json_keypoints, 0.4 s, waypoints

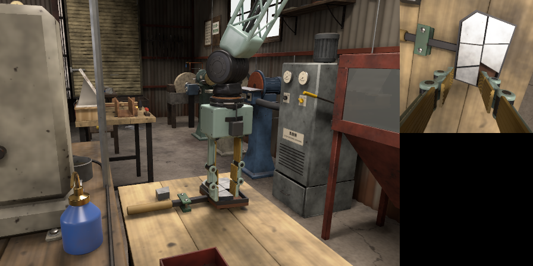R 746 405 65, 0 0 -100, 9 -100 0, 52. Base. Camera 52 735 413, 91 -34 -23, -34 -94 1
{"arm": {"points": [746.3, 405.6, 185.0, 743.3, 441.3, 64.9, 749.5, 369.6, 65.0]}, "base": [0.0, 0.0, 0.000]}

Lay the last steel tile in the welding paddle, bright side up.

{"arm": {"points": [753.0, 414.3, 208.5, 752.6, 450.1, 88.5, 753.6, 378.3, 88.5]}, "base": [0.5, 0.0, 0.000]}
